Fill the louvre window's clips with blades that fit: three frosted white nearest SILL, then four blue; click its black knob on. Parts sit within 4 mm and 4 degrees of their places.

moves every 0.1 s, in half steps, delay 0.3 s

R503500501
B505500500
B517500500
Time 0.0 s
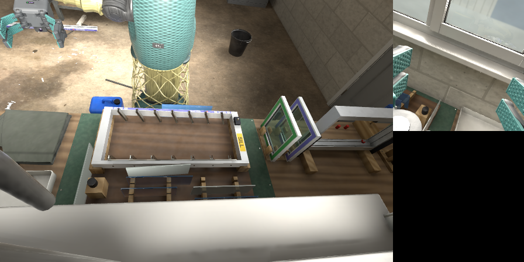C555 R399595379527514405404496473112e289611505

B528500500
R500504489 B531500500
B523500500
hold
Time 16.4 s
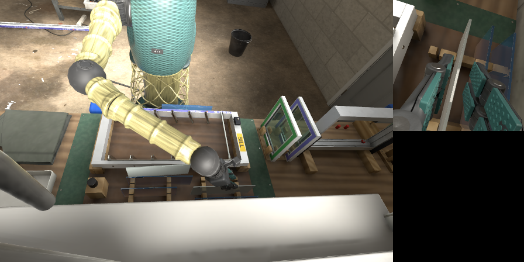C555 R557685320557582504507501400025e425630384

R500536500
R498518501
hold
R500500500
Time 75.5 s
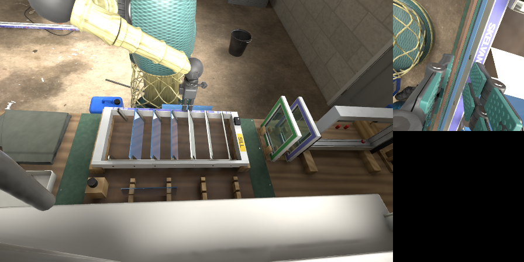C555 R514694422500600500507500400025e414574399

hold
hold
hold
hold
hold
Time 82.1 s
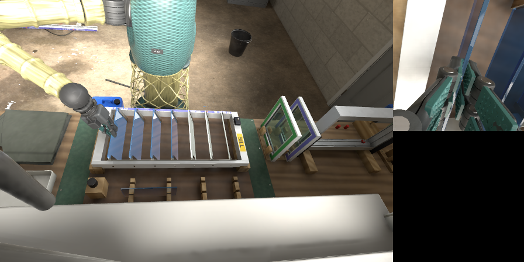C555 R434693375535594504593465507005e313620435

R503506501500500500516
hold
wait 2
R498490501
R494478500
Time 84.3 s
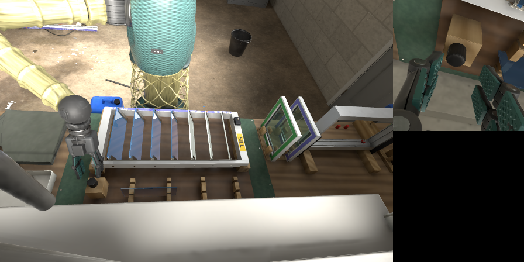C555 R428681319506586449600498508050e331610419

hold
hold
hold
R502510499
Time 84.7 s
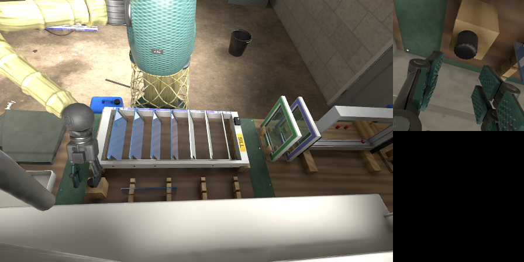C555 R428683316504583445600500507050e331611418

R502520499500498500500
R501528497
R499532498
R500530500
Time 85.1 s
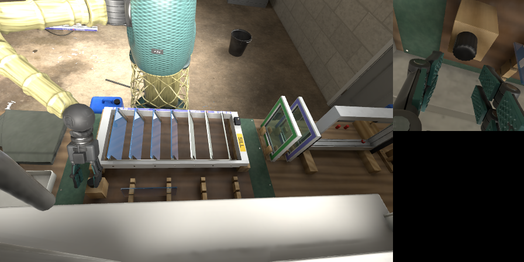C555 R428686316504583445600500507050e332612417

R501522502
R503512501
hold
hold
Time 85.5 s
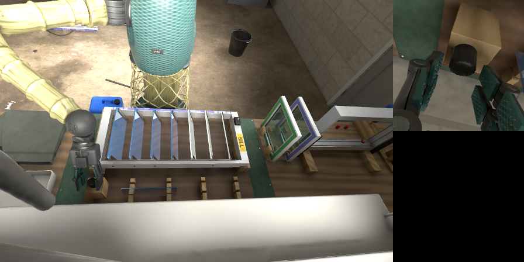C555 R428692316504583445600500508050e332614416

R500498500500500500460
R501498502500500500460
R501498502500500500460
R500498500500500500464
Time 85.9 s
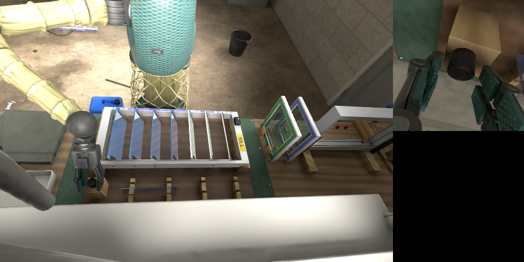C555 R428692316504583445600500508050e332614416

hold
hold
hold
hold
R503484501
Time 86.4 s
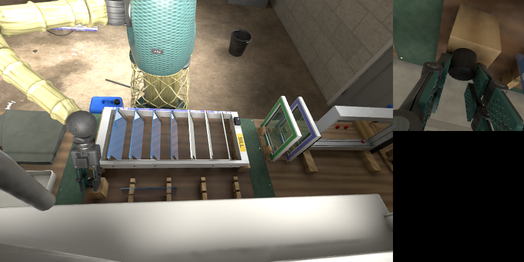C555 R428692316504583445600500508030e332614416

R503468501e499492503
R509446507e500482504
R522438513e505472502
R547450527e520474490
R572474541e531478480
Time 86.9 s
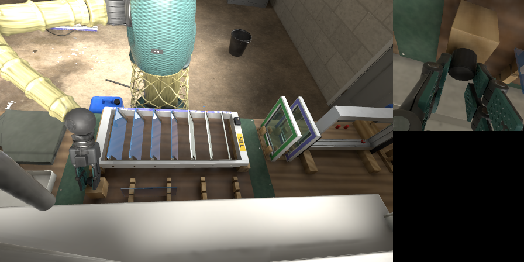C555 R429686316504583445600500508030e332612417

R588492550e540484472
R593498552e547488467
R594500554e553488465
R594500556e557486465
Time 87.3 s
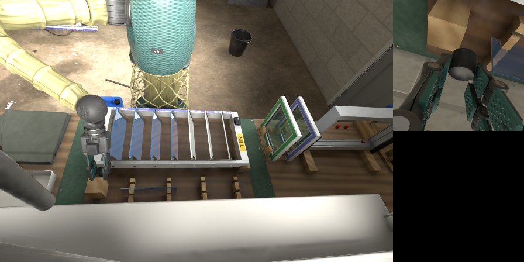C555 R443678324504583444600500508030e338607413

R594500556e561490464
R594500556e565488464
R594500554e570486465
R594500556e574490465
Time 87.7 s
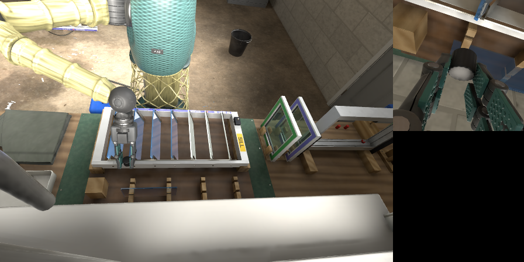C555 R463679337504583444600500507030e350604406

R594500554e577492466
R594500554e582492468
R594500556e583492470
R592500557e586492473
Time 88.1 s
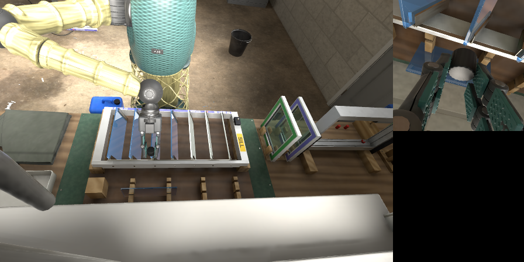C555 R484679349504583444600500507030e366602398

R592500557e591494476
R594500554e595496479
R594500554e596496482
R594500556e598498486
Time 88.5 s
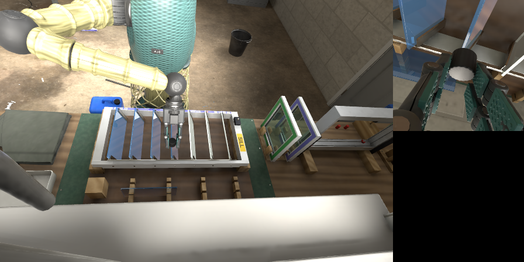C555 R504679361504583444600500508030e386600392

R594500556e603500490
R594500554e600500494
R594500554e600502498
R592500555e600502502
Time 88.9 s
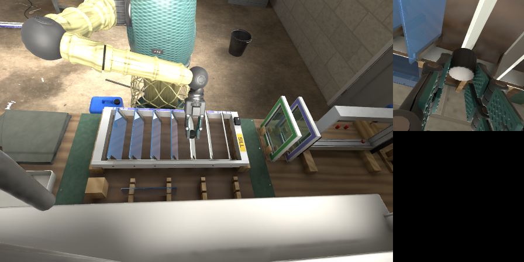C555 R525679373504583444600501507030e408599389

R592500557e604504507
R594500556e603504512
R594500554e600506515
R592500555e600508520
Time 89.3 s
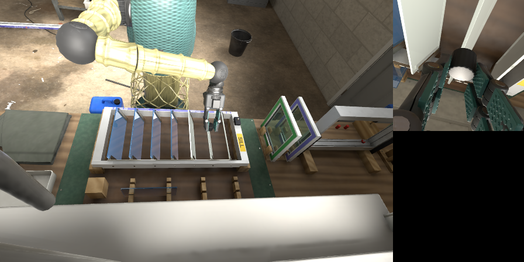C555 R546679385504583444600501507030e431600390

R592500555e599508524
R589502554e596510527
R576508546
R557514536
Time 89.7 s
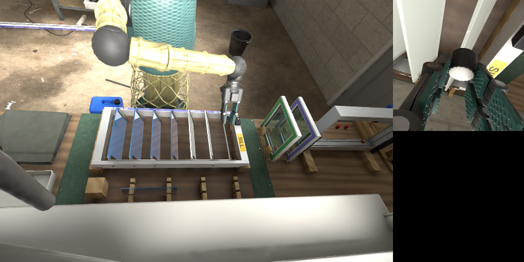C555 R566679397503583444600501507030e453601394

R531516518
R511514506
R501508502
hold
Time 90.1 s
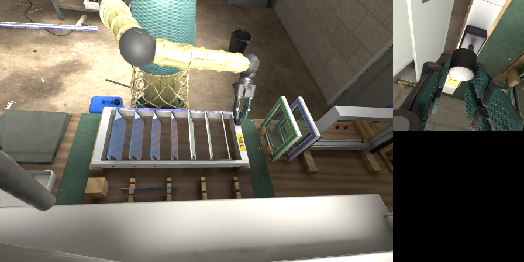C555 R579681405504583444600501507030e467603399

hold
hold
R502498495
R503498492503500501500
R502502495
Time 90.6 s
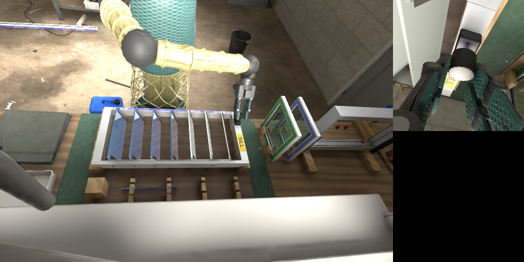C555 R579683405504583444600500508030e467604399

R501504497500500500500
R500508500
R498512501
R500516500
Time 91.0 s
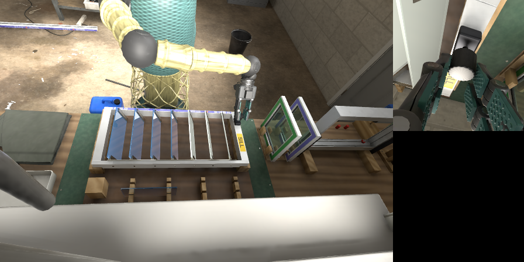C555 R580683404504584445600501508030e467605399

R500518500
R500518500
R500518500
R500526500
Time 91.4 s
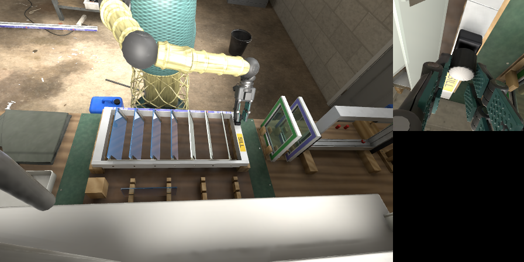C555 R580686404504584445600501508030e468606398

R499530498
R501532497
hold
hold
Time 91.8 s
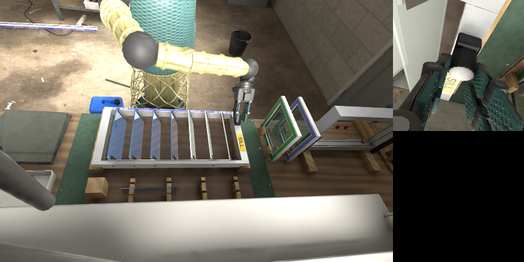C555 R579686404504583444600500508030e468606398

R501518497
R501506497
R501502497
R502498499e499506498
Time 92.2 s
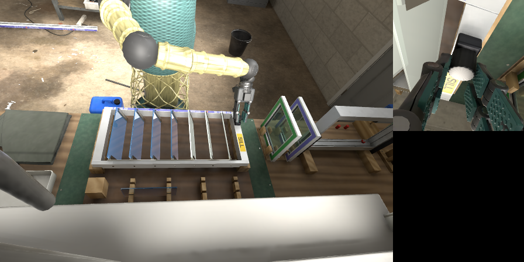C555 R579686404504583444600500508030e468606399

R502496499
hold
hold
R502496499500500500520
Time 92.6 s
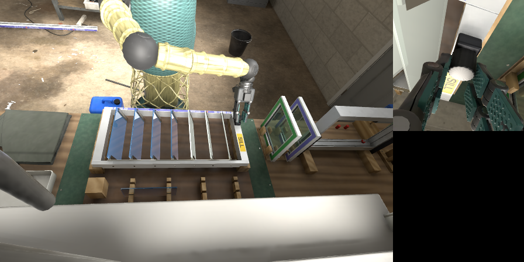C555 R579686404504583445600500508030e468606398

hold
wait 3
R500498500
hold
hold
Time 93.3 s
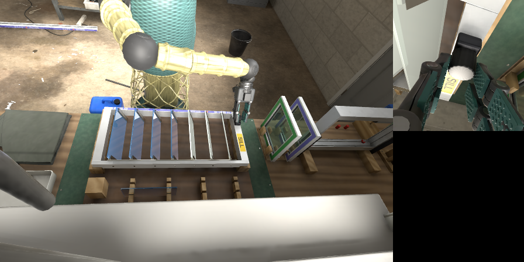C555 R580686404504583445600500508050e468606398

R500494500
R500482500
R501466502
R500446504
R499434513500500500530
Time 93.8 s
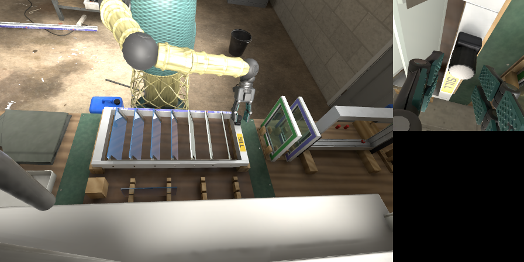C555 R580685404504583445600500508050e467605398

R499430524
R498434535e502470510
R499436541
R497438542
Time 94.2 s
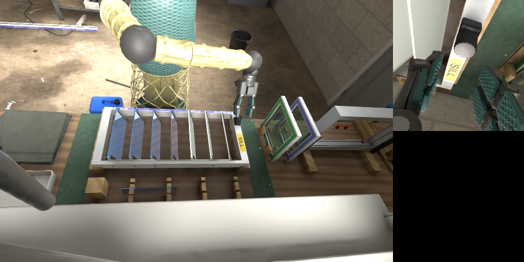C555 R579673406504583445600500508056e466598400

R496438540
R498448535
R499466524
R499482513
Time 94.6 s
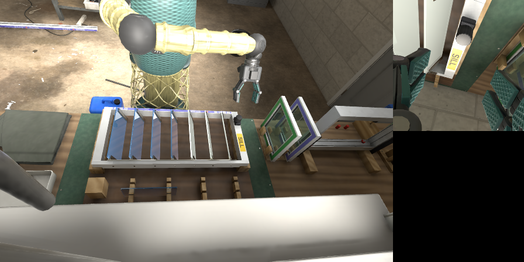C555 R579659415504583445600500508080e466591403

hold
hold
hold
hold
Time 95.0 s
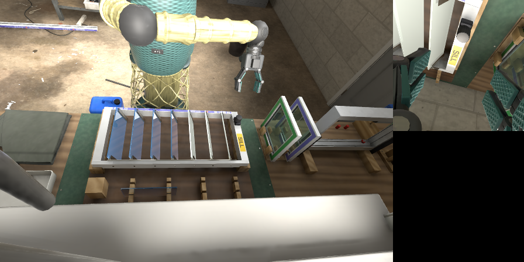C555 R578652419504583445600500508080e467588404

hold
hold
hold
hold
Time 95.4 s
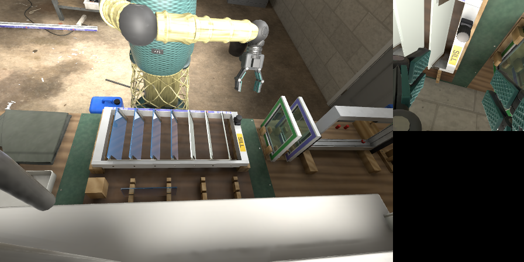C555 R578652419504583445600500508080e467588404

hold
hold
hold
hold
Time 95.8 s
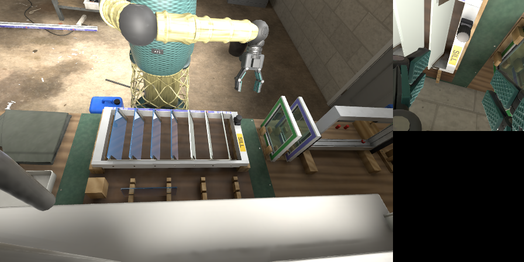C555 R578652419504583445600500508080e467588404

done
